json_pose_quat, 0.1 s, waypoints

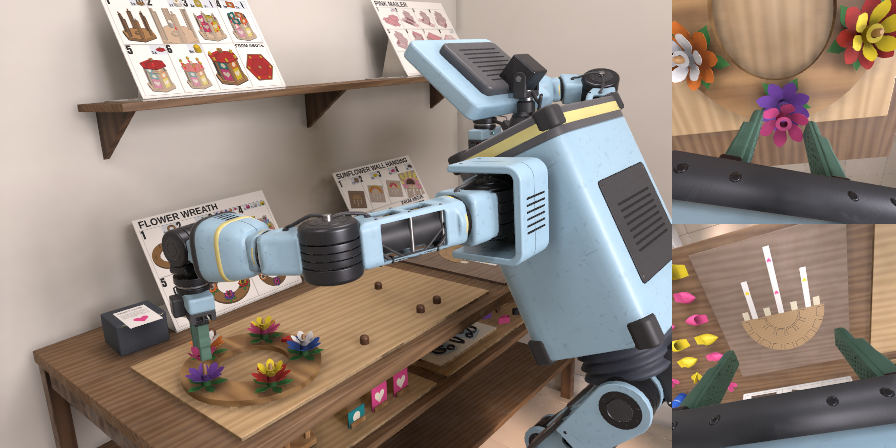R 424 -370 285, 0 0 -100, 0 100 0, 110. L 446 646 102, 0 0 -100, -94 34 0, 47. Base. Camera -467 1177 600, 68 -69 -26, -72 -69 -6
{"right": {"position": [0.424, -0.370, 0.285], "rotation": [0.001, 0.000, 1.000, 0.000], "gripper": 0.110}, "left": {"position": [0.446, 0.646, 0.102], "rotation": [0.001, -0.576, 0.817, 0.000], "gripper": 0.047}, "base": [0.000, 0.000, 0.000]}

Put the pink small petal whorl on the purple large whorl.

{"right": {"position": [0.424, -0.369, 0.285]}, "left": {"position": [0.446, 0.645, 0.090], "gripper": 0.035}, "base": [0.000, -0.001, 0.000]}
